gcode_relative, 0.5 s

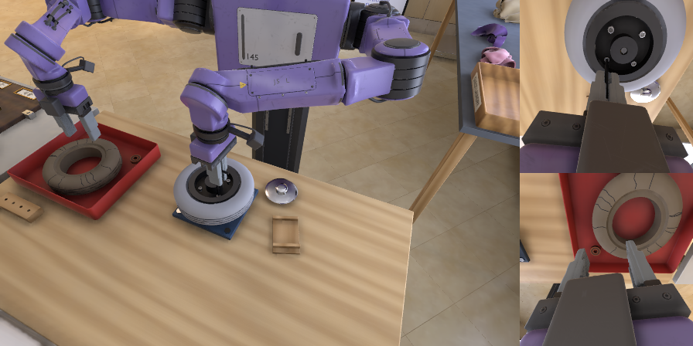R 430 -420 171, 0 0 -100, 0 -100 0, 56. L 478 -57 150, 0 -1 -100, -97 26 0, 8. Base. Camera 888 120 637, -67 -13 -73, -21 98 2

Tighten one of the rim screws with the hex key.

T2 G91 G1 X-4.4 Y-3.8 Z0.3 A0.4 B0.0 C58.0 S0.0
